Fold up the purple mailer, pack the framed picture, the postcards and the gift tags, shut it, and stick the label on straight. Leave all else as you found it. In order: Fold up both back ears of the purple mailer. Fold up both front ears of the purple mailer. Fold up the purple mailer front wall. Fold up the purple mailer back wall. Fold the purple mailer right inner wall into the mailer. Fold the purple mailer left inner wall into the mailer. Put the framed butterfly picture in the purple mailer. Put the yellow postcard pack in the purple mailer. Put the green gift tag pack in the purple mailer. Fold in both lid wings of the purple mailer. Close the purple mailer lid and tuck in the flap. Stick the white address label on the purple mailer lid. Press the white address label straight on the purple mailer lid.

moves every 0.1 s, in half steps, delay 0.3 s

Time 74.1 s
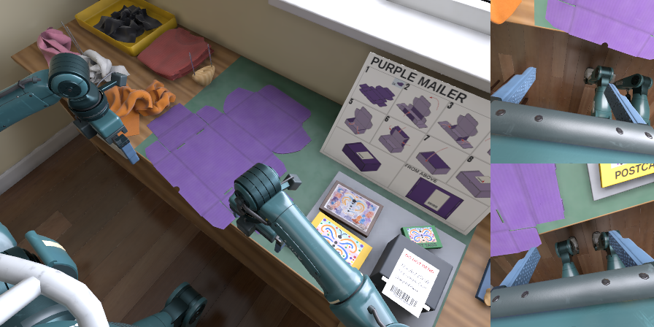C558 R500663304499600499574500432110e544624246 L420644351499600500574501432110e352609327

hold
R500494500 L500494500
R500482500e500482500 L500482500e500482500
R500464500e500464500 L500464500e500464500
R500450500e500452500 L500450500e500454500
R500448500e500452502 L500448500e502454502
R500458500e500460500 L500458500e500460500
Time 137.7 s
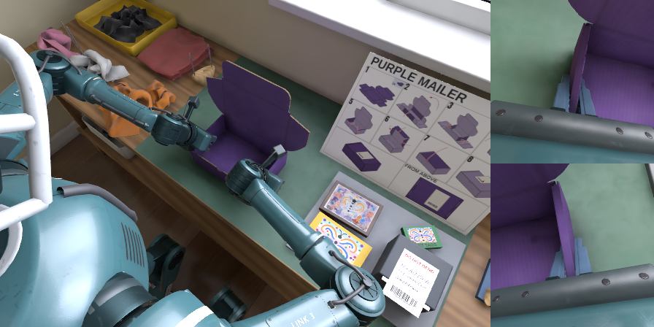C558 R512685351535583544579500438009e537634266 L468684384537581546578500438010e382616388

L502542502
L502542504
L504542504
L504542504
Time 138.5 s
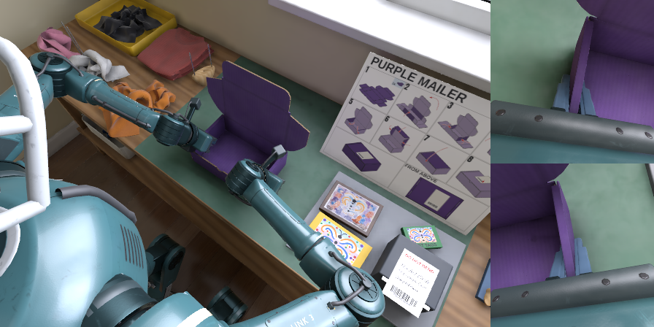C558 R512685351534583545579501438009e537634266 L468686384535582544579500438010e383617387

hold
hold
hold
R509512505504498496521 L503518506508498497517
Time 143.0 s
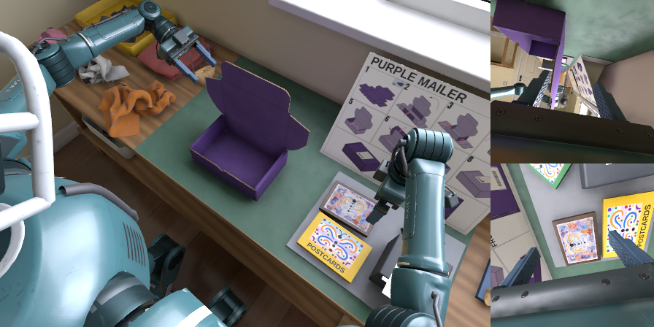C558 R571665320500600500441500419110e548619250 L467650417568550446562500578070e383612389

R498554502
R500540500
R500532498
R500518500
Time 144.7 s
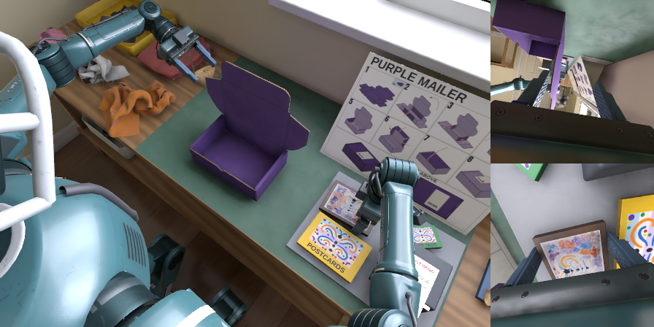C558 R570684321500600499441500419099e545626250 L467650417568550446562500578070e384612389

R500468500
R500482500
hold
hold
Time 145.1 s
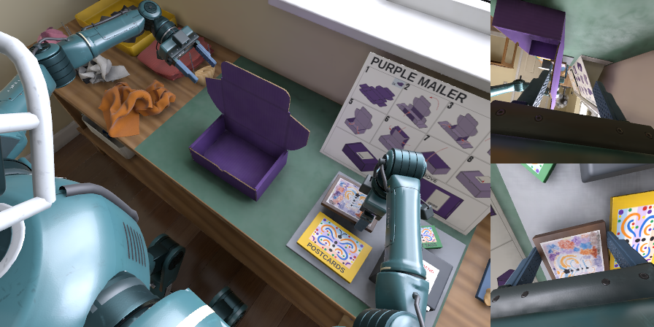C558 R570676321500600500441500419099e546623250 L467650417568550446562500578070e384612389

hold
R492468505
R481436510
R457424513
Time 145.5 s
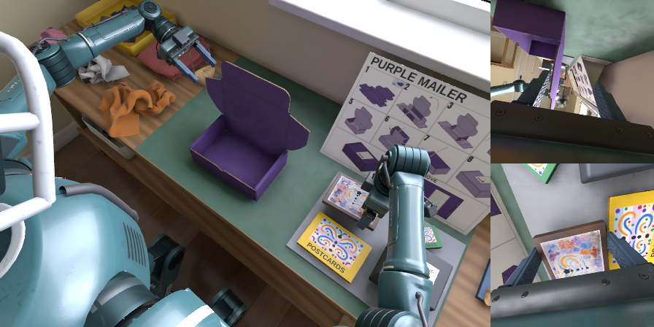C558 R570675321500600499441500419099e546623250 L467650417568550446562500578070e384612389

R429440511
R407466510
R396486509
R391500515500498502500e497502514
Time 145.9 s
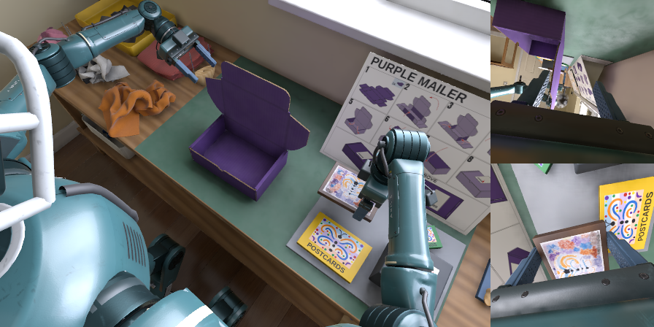C558 R561662323501600500441500419099e547619251 L467650417568550446562500578070e383612389

R390502524e495498529
R397500535500500502500e493490545
R398500547e486494560
R403500554e477498573
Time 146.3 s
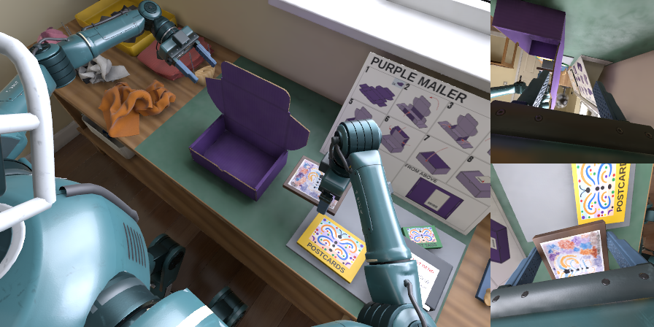C558 R542660326501600500441500419099e547620252 L467650417568550446562500578070e384613389

R404502558e474490577
R412504564e468486580
R417506571
R422508577
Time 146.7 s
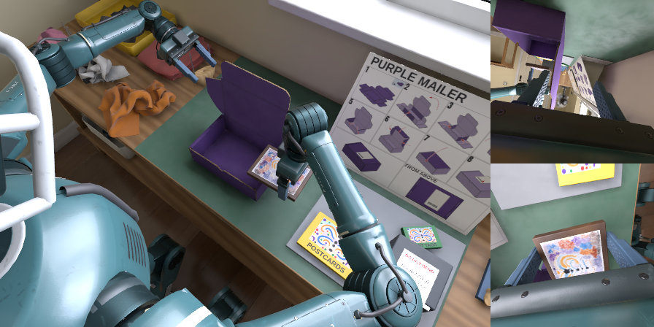C558 R518660338500600499441500419099e543619268 L467650417568550446562500578070e384612389

R426512576
R440532565
R457556553
R479576528502500500500
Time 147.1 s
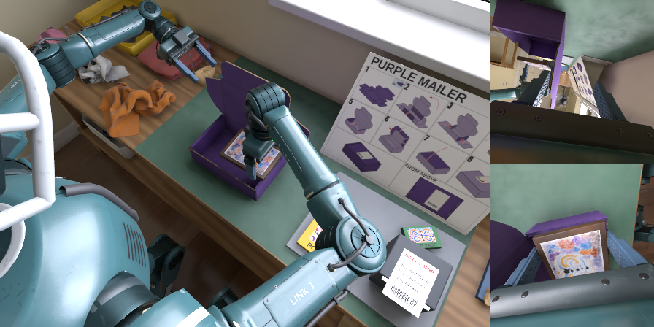C558 R502662353500600499441499419099e533618286 L467650417568550446562500578070e383612389

R495580511
R502572500
R502558500
R502542500
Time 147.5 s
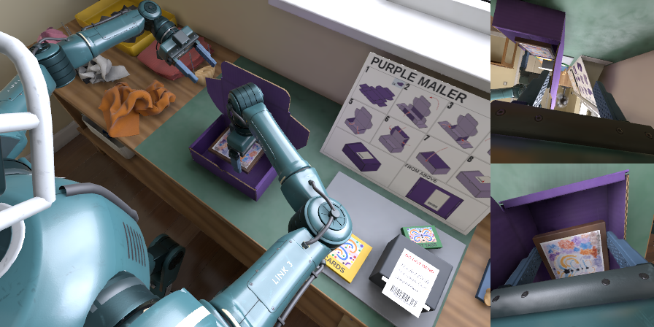C558 R496676360500600499441500419099e525623292 L467650417568550446562500578070e383612389

R502530500
R502516498
R500506498
R500500500
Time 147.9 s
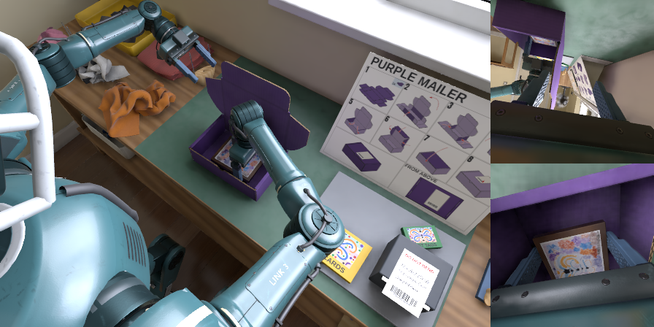C558 R496686360500600500441500419099e524627291 L467650417568550446562500578070e383612389

hold
R500500500500500500510
R500500500500500500508
hold
hold
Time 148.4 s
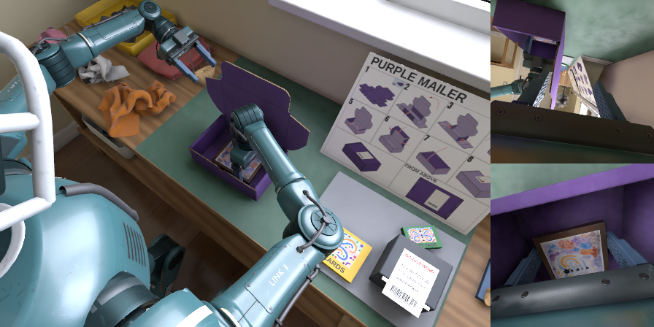C558 R496687360500600500441500419100e524627291 L467650417568550446562500578070e383612389

R500496500
R500472500
R500442498
R500410496
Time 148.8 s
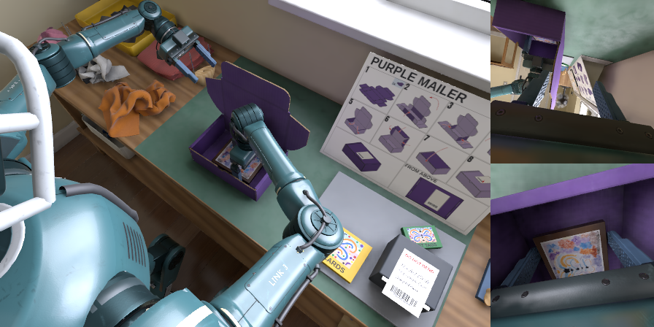C558 R496687360500600500441500419107e524627291 L467650417568550446562500578070e383612389

R507392487
R538412458e543470467
R571444428500502500500
R595472408
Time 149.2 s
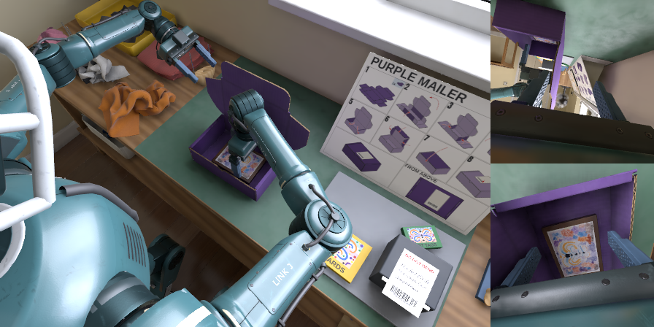C558 R496673360500600500441500419107e526623291 L467650417568550446562500578070e383612389

R598486401498502500500
R598494395498504500500 L500500500
R593498394498504502500
R593500390498506502500
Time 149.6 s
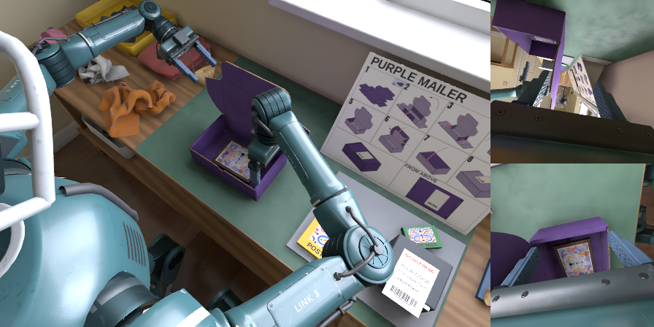C558 R514661342501600501440501420107e541617273 L467650417568550446562500578070e384612389

R589502392498506500500
R591504390498506500500
R584508397498506500500
R564532421
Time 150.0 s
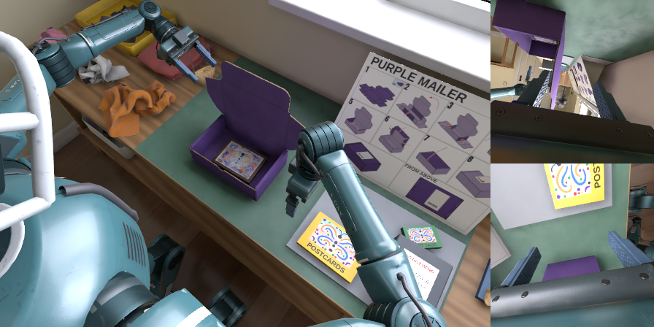C558 R533661319500600500437500422107e549615246 L467650417568550446562500578070e384612389

R539558452500502500500
R518566478
R505558493
R500534500
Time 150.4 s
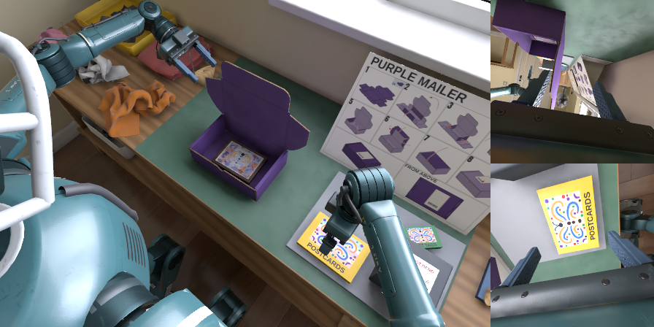C558 R545665303500600500435500424107e549613229 L467650417568550446562500578070e384612389

hold
R500502500
hold
R500504500502500498495
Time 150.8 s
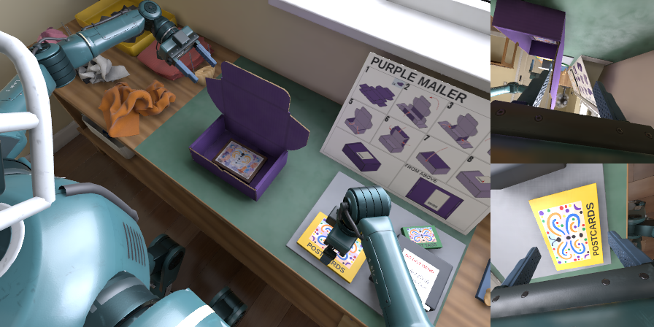C558 R547675301500600500435500424107e548616226 L467650417568550446562500578070e384612389

R500520498509500491500
R498538496516500484503
R495544494515500488500
R498536498
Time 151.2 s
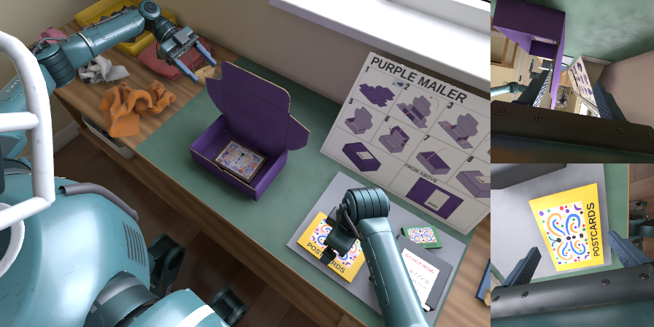C558 R547677301503600503435504424102e548616225 L467650417568550446562500578070e384612389

R505520506
R507508509498500500500
R509510509491500507500
R507514505483500514500
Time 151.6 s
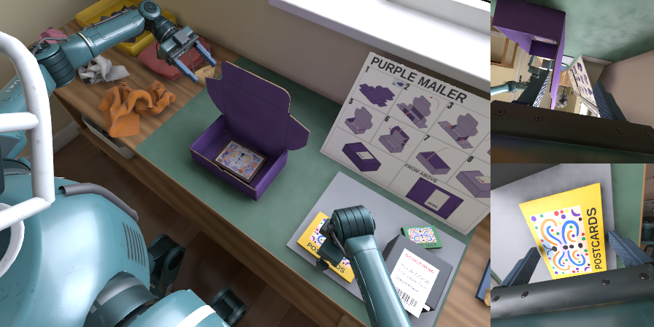C558 R547684300508599509435511425110e546618222 L467650417568550446562500578070e384612389

R504512504487500511460
R500506502494500505460
R500502502500500500460
R500502500502500498490
